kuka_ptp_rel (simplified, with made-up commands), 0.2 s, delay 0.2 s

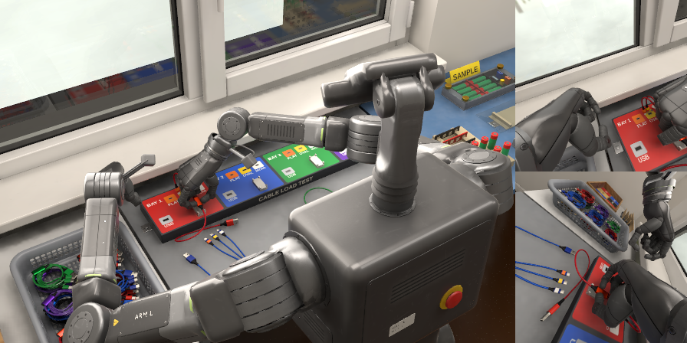R joints 73 7 -74 56 92 -59 -51, 554 78 48, 3 3 -100, 2 100 3, 2, tips 19 34 107, 20 58 108, 6 45 63, -10 43 56, -22 42 51. L joints 46 41 -36 91 52 -54 34, 611 211 105, 12 -41 -90, -99 1 -13, 13, tips 17 -27 106, 17 -67 108, 6 -43 75, -10 -40 66, -22 -39 60. Torso joints 244. Base. Camera -482 551 1160, 64 -39 -67, -52 -85 0

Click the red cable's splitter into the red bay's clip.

R: PTP_REL {A1 -0.06, A2 0.09, A3 0.01, A4 0.06, A5 0.00, A6 0.02, A7 -0.05}
R: GRIP(0.0)
L: GRIP(12.8)
